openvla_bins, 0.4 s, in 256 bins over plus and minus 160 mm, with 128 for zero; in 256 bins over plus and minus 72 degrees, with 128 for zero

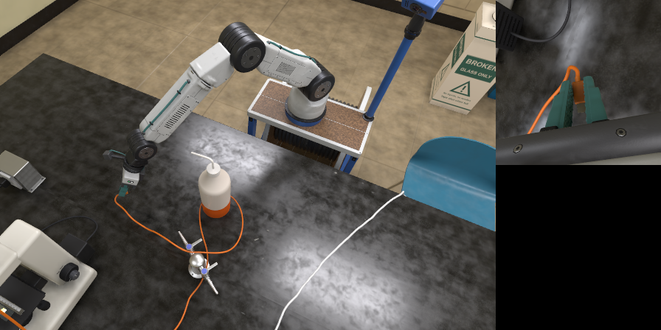R -443 91 1167, -48 70 53, -21 -68 70, 15. Camera 1910, 4 -55 -83

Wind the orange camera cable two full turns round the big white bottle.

56 68 174 118 124 150 1
